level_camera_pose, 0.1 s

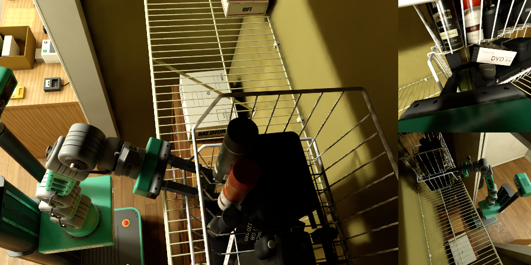R 74 647 215, 96 22 -19, -19 1 -98, 36. Camera 2413, 8 89 46, 100 -8 0
R519662304596522481481501402036

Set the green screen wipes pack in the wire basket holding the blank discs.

R519662304596523481481501402051
